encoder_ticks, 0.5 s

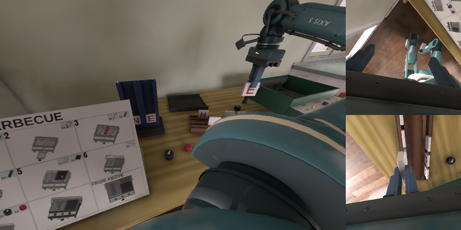R joints 55 136 -46 97 -64 104 -69, 130 -600 1026, -2 0 -100, 68 -74 -1, 8. L joints 154 59 -110 107 -48 115 -128, 309 288 1110, 0 1 -100, 0 -100 -1, 110. Torso joints 249. Base. Head -50 36. Camera 86 -67 1193, 52 -62 -59, -77 -64 0
2677,3595,1519,3149,1324,3234,1260,8,3804,2722,799,3264,1501,3360,587,110,249,0,0,2048,1479,2457

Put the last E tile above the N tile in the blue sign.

2494,3521,1770,3178,1412,3241,1445,0,3804,2723,799,3264,1501,3360,586,110,249,0,0,2048,1480,2456
